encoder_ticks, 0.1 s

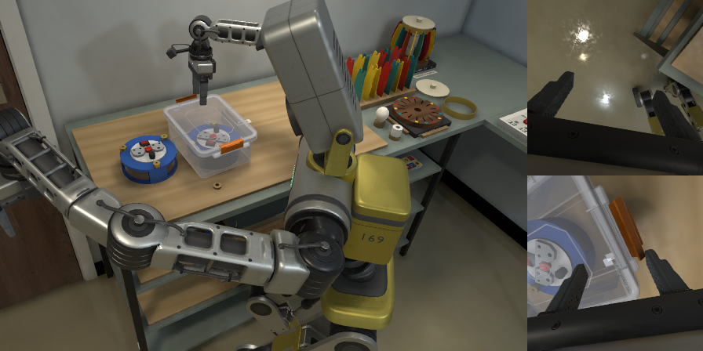R joints 124 67 -124 77 -68 90 -25, 452 -445 954, 0 15 -99, 52 -84 -13, 74. L joints 104 17 -83 42 90 -106 -7, 591 189 1032, 1 0 -100, -54 -84 -1, 100. Torso joints 332. Base. Camera 90 708 1705, 9 -74 -66, -98 -18 7
3462,2812,640,2927,1269,3075,1767,74,3228,2240,1099,2522,3078,840,1968,100,332,0,0,2048

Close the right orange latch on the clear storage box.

3465,2811,639,2948,1254,3078,1762,74,3228,2239,1099,2520,3077,840,1967,100,332,0,0,2048
